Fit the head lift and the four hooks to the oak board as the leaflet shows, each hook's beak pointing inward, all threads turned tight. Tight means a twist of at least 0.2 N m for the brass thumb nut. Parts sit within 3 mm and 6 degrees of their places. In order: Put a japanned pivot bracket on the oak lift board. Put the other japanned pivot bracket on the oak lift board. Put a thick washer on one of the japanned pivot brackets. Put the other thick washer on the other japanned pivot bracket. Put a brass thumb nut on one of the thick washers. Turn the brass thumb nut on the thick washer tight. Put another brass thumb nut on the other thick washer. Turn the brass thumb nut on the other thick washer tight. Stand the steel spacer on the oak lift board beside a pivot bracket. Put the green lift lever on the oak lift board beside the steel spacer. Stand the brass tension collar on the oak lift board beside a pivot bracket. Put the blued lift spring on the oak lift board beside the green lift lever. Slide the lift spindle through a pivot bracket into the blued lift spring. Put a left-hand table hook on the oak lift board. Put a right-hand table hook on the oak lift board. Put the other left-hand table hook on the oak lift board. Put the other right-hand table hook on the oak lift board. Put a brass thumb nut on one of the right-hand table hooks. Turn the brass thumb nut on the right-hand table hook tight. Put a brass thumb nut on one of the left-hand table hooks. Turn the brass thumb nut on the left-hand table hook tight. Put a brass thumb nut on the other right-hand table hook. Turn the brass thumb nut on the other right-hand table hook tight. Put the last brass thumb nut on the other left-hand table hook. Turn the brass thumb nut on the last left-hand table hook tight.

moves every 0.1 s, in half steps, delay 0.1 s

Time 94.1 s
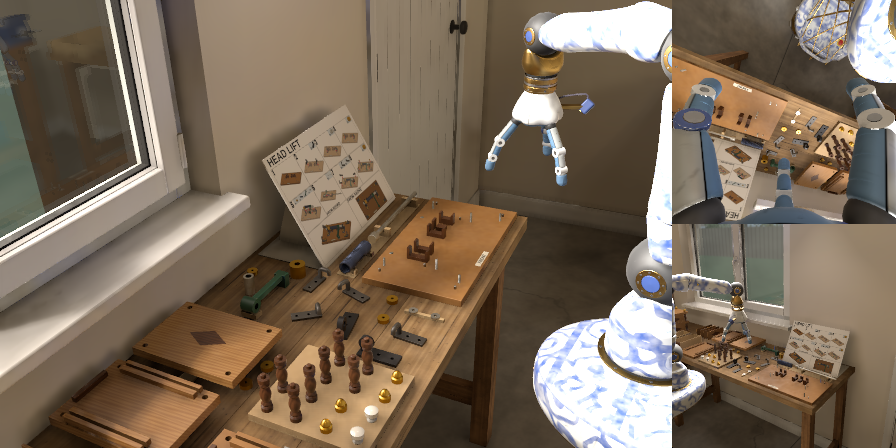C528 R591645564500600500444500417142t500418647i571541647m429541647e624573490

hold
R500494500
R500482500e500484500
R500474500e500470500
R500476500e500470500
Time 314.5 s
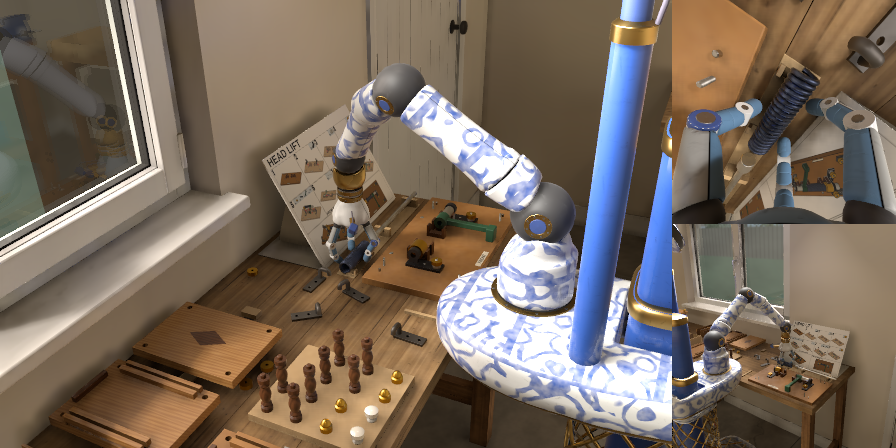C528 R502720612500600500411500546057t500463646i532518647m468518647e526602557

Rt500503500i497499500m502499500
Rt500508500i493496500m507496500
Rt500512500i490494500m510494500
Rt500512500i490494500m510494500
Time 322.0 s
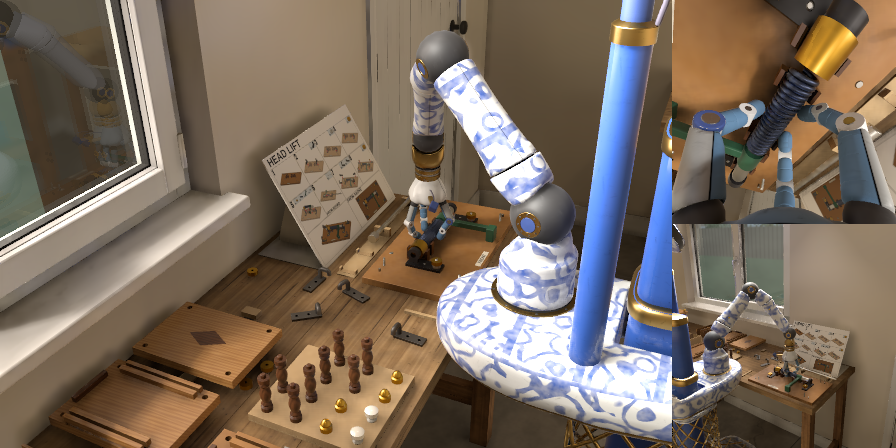C528 R548715625501600501411501546039t500467647i521514644m480514645e547591569

R500490500
R500480500
R497460505
R492442515i502501501m498501501
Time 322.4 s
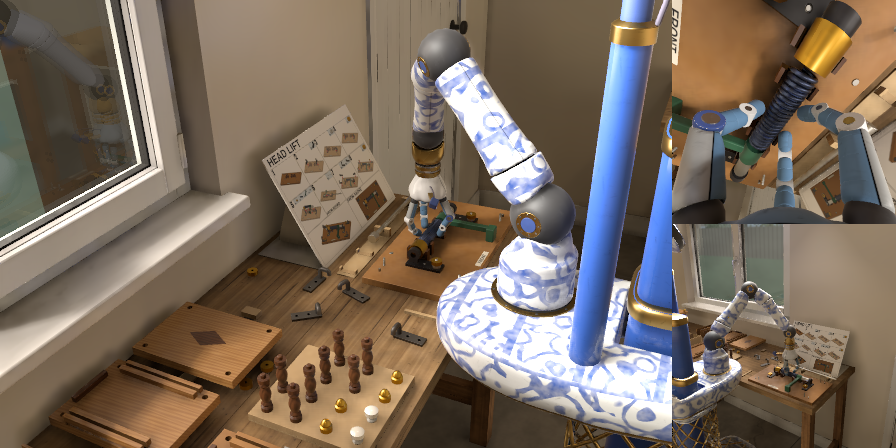C528 R548711625501600501411501546039t500467647i521514644m480513645e547590568

R479438534i505502501m494502501
R465444555500502500500t500504500i502499502m498499502
R452462579t500506500i499498502m501498502
R443484597t500506500i498498501
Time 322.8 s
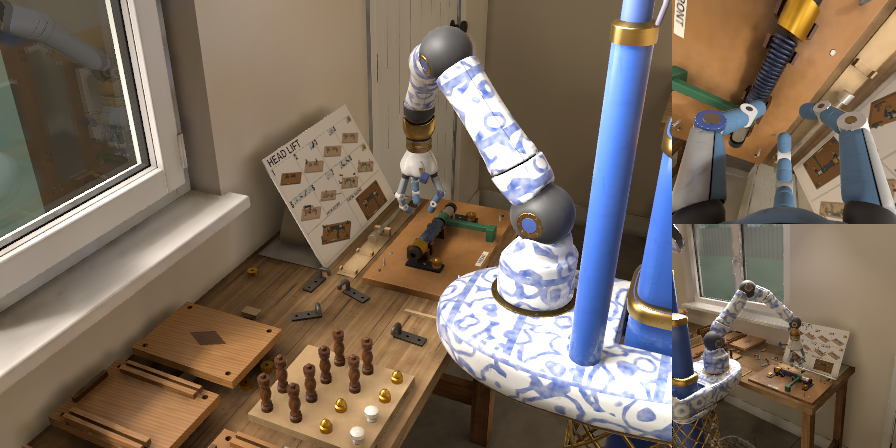C528 R543700632501600501411500546042t500468647i524515646m477514646e547588566

R443510597500500503500i500499500m501500500
R448532585t500506498i494496498m507496497
R462550563t500503500i498499500m501500500
R474558540t500505498i495497498m505497498e481564539
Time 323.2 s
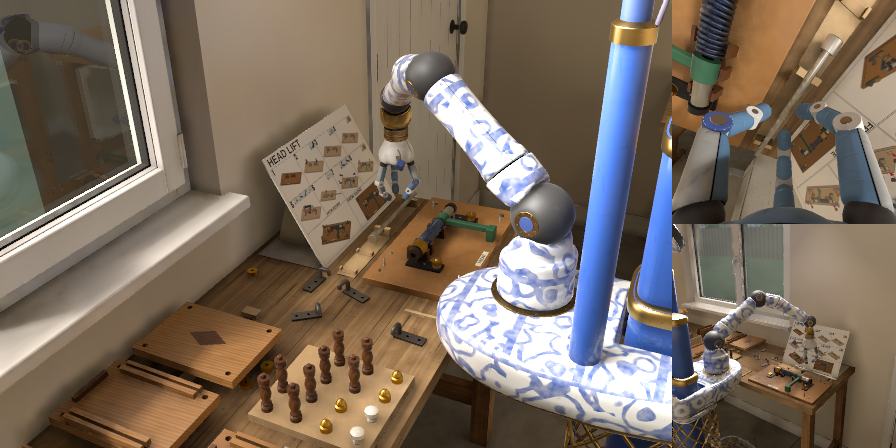C528 R530702654501600500412501547030t500476646i520511646m481511646e542603579

R487546522t500500501i501501501m497501501e487542522
R495530507
R500514500t500498501m497502501
R500506500
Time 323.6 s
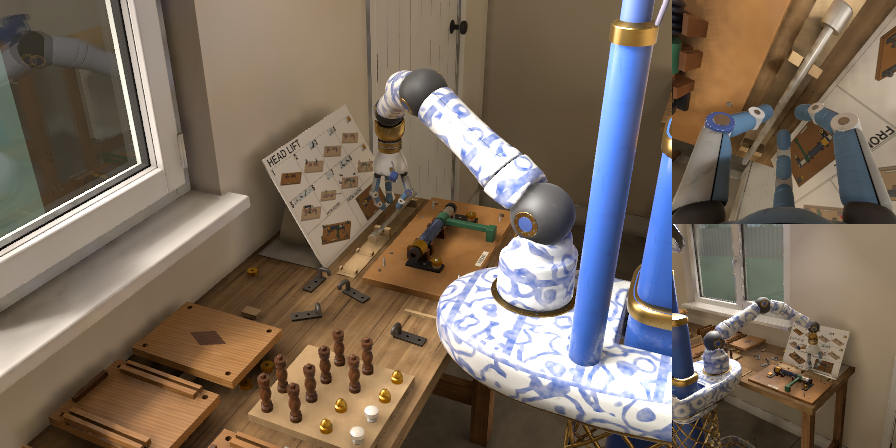C528 R527711658500600500412500547030t500477647i520512647m480511646e540613585

hold
hold
R500506500
R499514498
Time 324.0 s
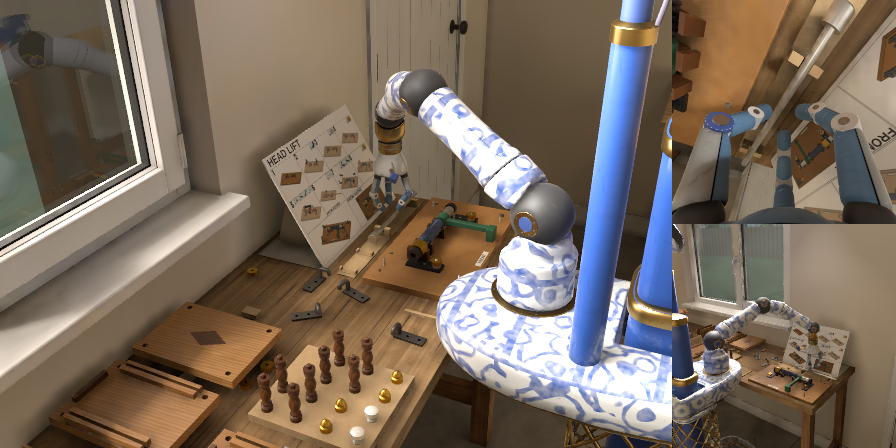C528 R527711658500600501412500547031t500476647i520512647m479512646e540613585

R497528500
R497536500
R499532498
R499522498
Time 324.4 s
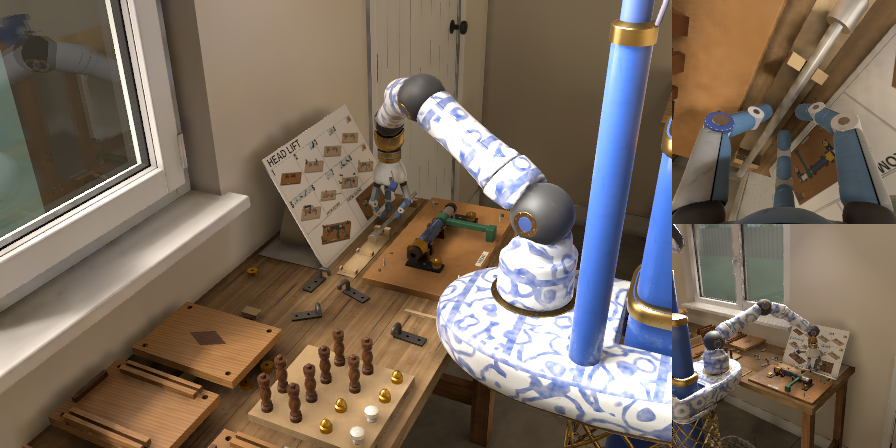C528 R527718658500600501412500547031t500476647i520512647m479512646e539616586

R500512500
R500504500
hold
Rt500503500i497498500m502499500
Rt500506500i496497500m504498500
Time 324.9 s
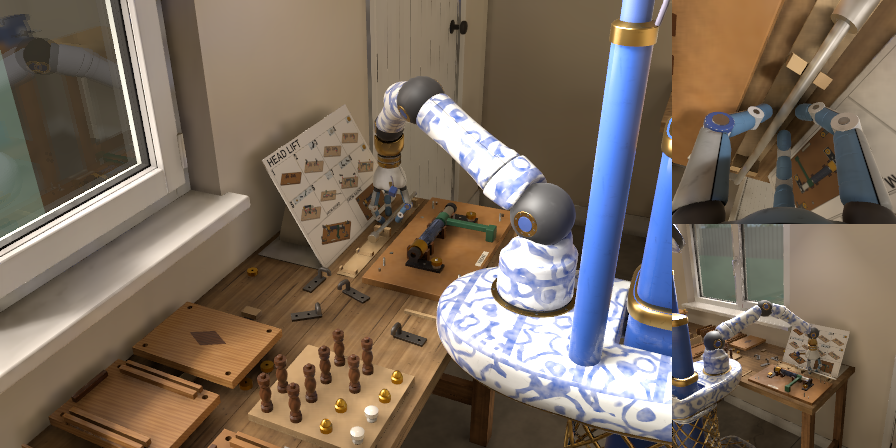C528 R527720658500600501412500547031t500476647i520512647m479512646e539617587

Ri495497500
Rt500506500i495497500m504497500
Rt500506500i495497500m504497500
Rt500500499i495497500m504497500
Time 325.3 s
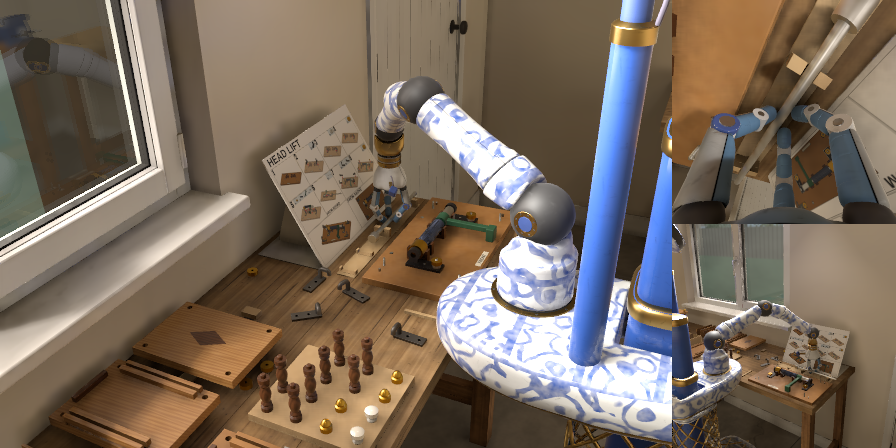C528 R527720658500600501412500547021t500482647i515509647m483510647e539617587

Ri499499500m504498500
Rm505497500
Rt500501500m505497500
Rt500501500m505497499
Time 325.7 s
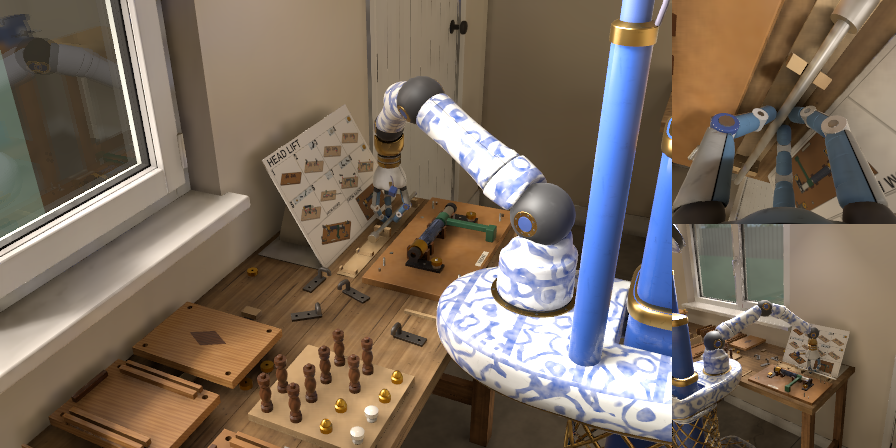C528 R527720658500600501412500547016t500481647i513508647m488507647e539617587

Rm506496499
hold
Rt500500499m505496499
Rt500506497i492496496m507495495
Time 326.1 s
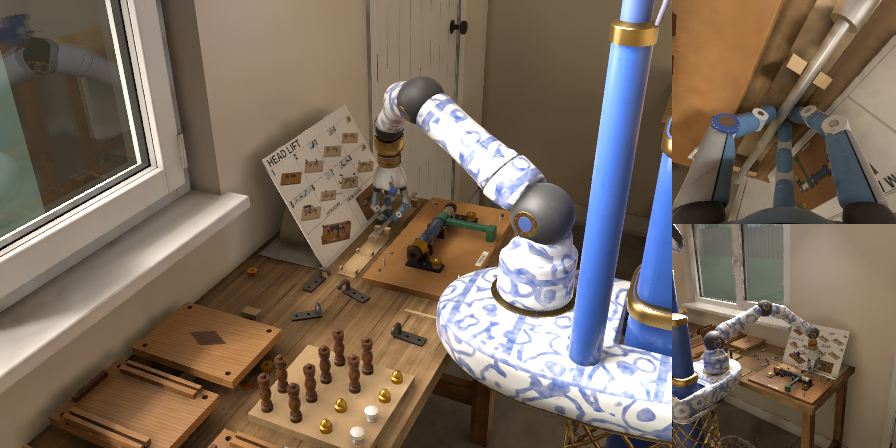C528 R527720658500600501412500547014t500481647i513507647m492506648e539617587

Rt500517492i480489487m518488486
Rt500526486i472484478m526483476
Rt500527484i474484477m526482475
Rt500526485i475484479m527482475
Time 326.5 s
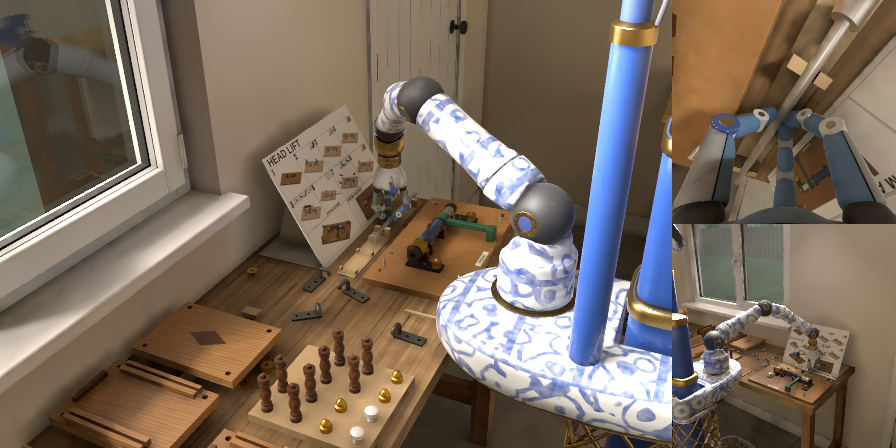C528 R527720658500600501412500547005t500483646i507505644m496505645e539617587

Rt500525485i475485479
hold
hold
R500490500
R500480500
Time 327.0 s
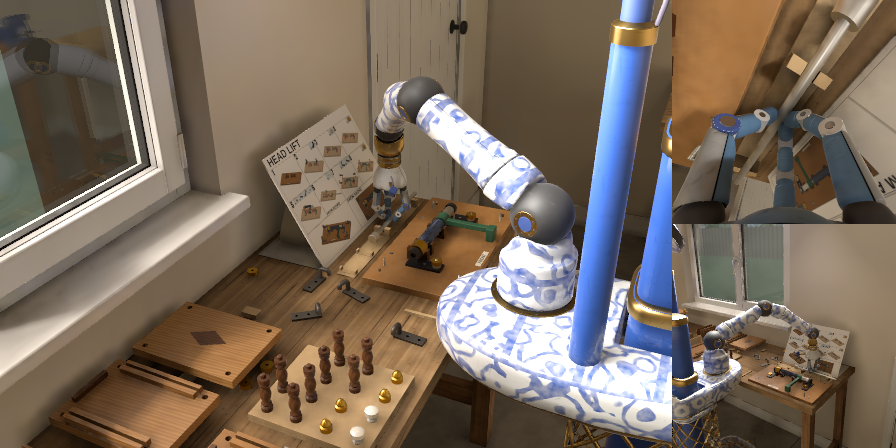C528 R527720658500600501412500547004t500483646i506505643m496505645e539617587

R500464497
R499450490
R497450471
R493458448
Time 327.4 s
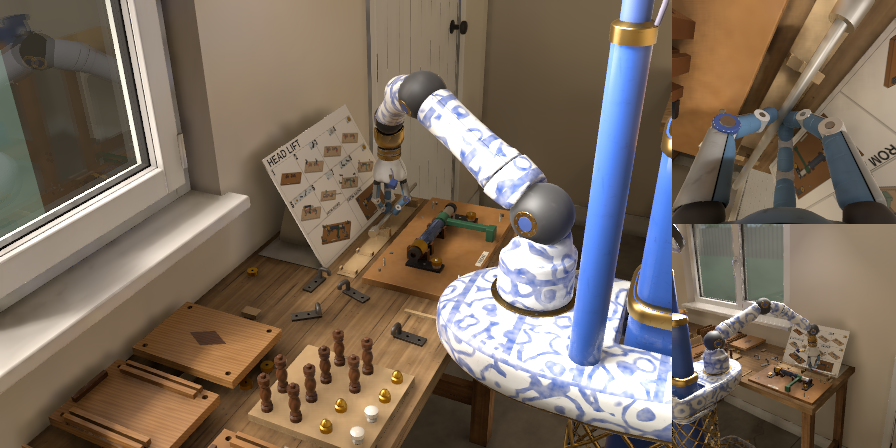C528 R527713657500600501412499547004t500483646i506504643m496505645e540613585

R489470421
R485482398
R483490384e490442422
R484494378e493448420
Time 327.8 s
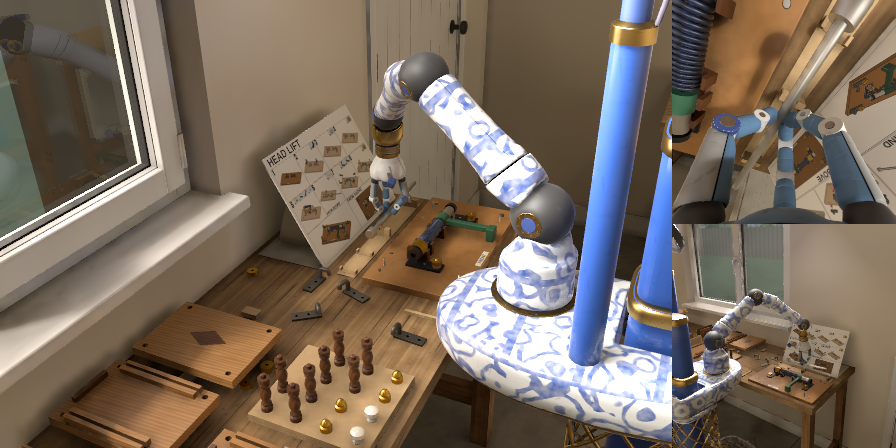C528 R524707640500600501412499547004t500483646i506504643m496505645e539600572

R483494376497502500500e500452422
R484494375
R483494376
R483494376
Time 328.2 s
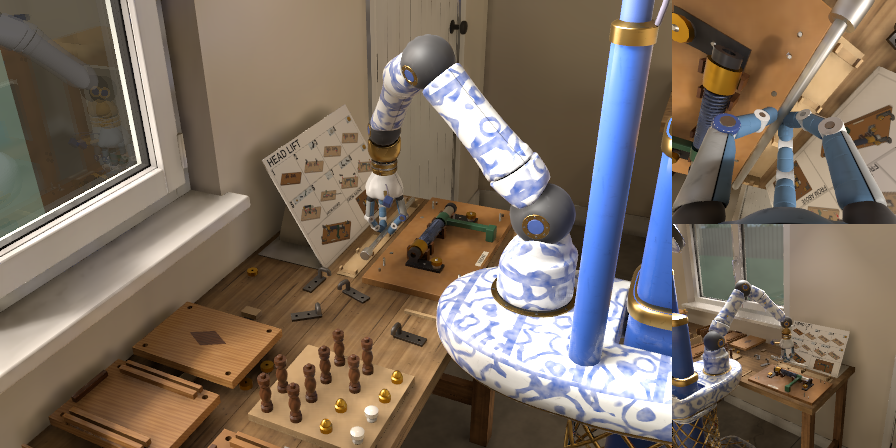C528 R521706613499600501412499547004t500483646i506504643m496505645e539588555

R483494376
R484494378
R482494379
R484496381e520482436
